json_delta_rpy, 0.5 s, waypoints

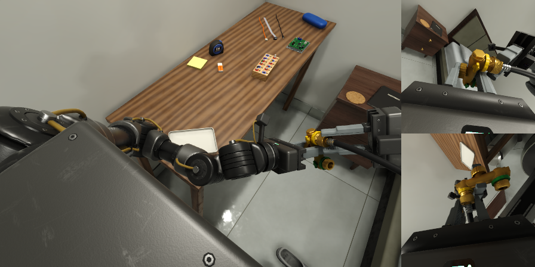R 485 -13 259, -37 81 -45, -30 -56 -77, 30. L 500 0 202, 80 -59 -13, -38 -66 64, 36. Camera 108 45 644, 46 37 -81, 62 -78 0

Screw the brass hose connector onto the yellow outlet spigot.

{"right": {"position": {"x": -0.4, "y": -0.2, "z": 0.8}, "rotation": {"roll": 9.4, "pitch": 37.3, "yaw": -30.1}, "grip": 0.00}, "left": {"position": {"x": -0.3, "y": 0.0, "z": 0.7}, "rotation": {"roll": -0.2, "pitch": -0.2, "yaw": 0.2}, "grip": 0.00}}
